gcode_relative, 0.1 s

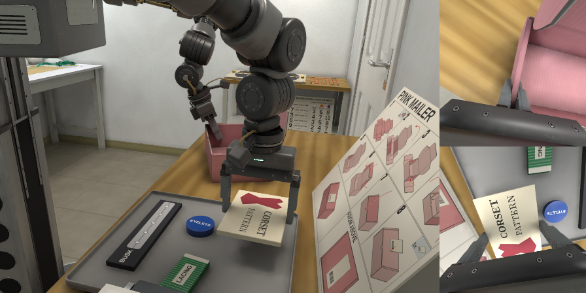R 525 -367 65, 0 0 -100, -95 33 0, 105. L 470 116 43, 42 3 -91, 7 -100 0, 9. Base. Camera 430 -897 383, 4 94 -35, 100 -4 3

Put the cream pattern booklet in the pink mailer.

T1 G91 G1 X0.6 Y23.2 Z9.5 A0.0 B0.0 C5.0 S101.8
T2 G91 G1 X0.1 Y-0.3 Z-0.2 A0.0 B0.0 C0.0 S0.0
